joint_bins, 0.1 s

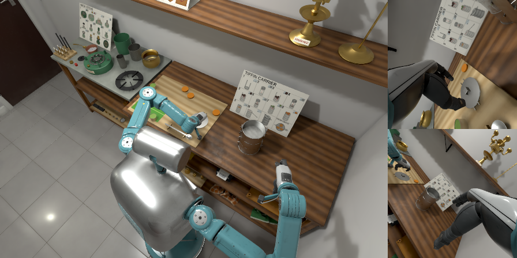R joints 116 88 -50 113 113 -87 7, 381 -360 417, 23 13 -97, 84 48 26, 96, tips 15 -12 123, 21 106 124, 4 106 125. L joints 107 39 -103 126 41 -100 83, 511 199 142, 16 38 -91, -98 -3 -18, 38, tips 15 -10 125, 15 -83 125, 6 -44 75. Torso joints 252. Base. Camera -68 -402 1296, 37 42 -83, 70 -71 -5

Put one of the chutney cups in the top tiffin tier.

128 128 128 128 128 128 128 255 128 128 128 128 128 128 128 128 128 127 136 123 129 124 127 120 101 128 128 128 128 128 128 128 128 128 128 128 128 128
